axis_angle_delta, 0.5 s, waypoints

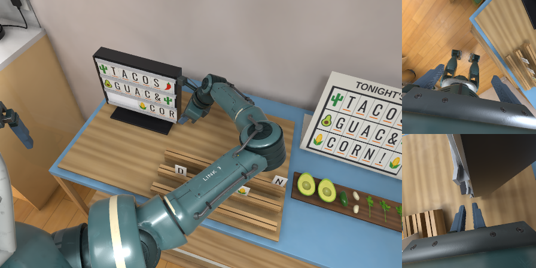R 493 -444 107, 26 37 -89, 82 -58 0, 16. L 289 -7 379, 0 0 -100, 0 -100 0, 110. Base. Camera -98 -272 832, 56 -23 -80, -30 -95 7

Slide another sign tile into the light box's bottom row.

right position: -13.9 -12.1 2.5; rotation: -0.89 -0.43 -0.14 0.5
left position: -0.1 -0.1 0.0
base: 0.0 0.0 0.0
